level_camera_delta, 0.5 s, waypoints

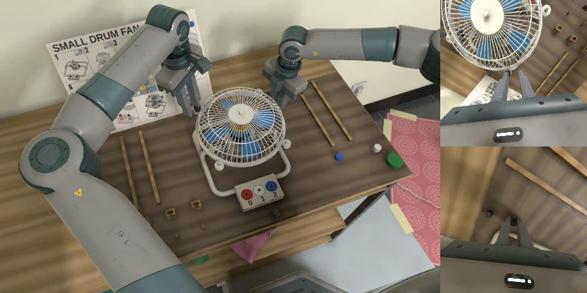R 156 823 624, -7 100 -6, 63 0 -77, 18. L -94 682 534, 8 100 -2, -51 2 -86, 27. Base. Camera 849, -2 86 51, 100 2 0

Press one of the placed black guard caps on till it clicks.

R500488501501498499483 L499491499497500501500 B500500500
